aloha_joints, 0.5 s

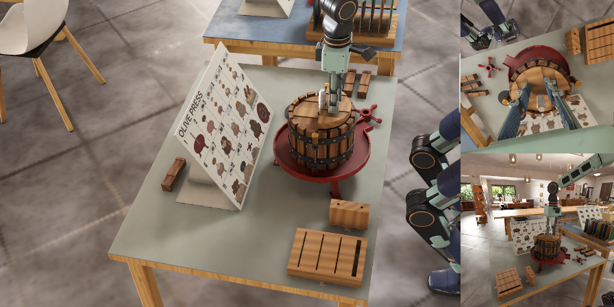R joints -27 23 13 98 -6 59 -137, 420 297 261, 0 0 -100, 1 100 0, 36. Torso joints 317. Base. Camera 270 1527 1274, 25 -68 -69, -96 -26 -9
[-0.474, 0.407, 0.226, 1.707, -0.105, 1.038, -2.399, 0.26, 0.317, 0.000, 0.000, 0.000]

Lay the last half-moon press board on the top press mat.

[-0.475, 0.436, 0.224, 1.739, -0.117, 0.975, -2.389, 0.00, 0.317, 0.000, 0.000, 0.000]
